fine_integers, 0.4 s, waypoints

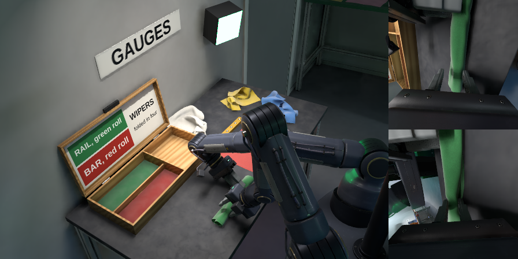R 458 -56 27, -79 -7 -61, 61 5 -79, 22. L 427 69 39, 61 6 -79, -79 -6 -61, 43. Base. Camera -66 760 1068, 53 -59 -62, -78 -63 -7
45802,-5630,2676,-16117,-17600,8644,2229,42682,6886,3881,-19031,17515,-5959,4300,0,0,0

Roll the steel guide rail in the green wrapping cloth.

45789,-5537,2804,-16090,-17610,8625,1553,43339,6979,3024,-19018,17506,-5986,4300,0,-1,0
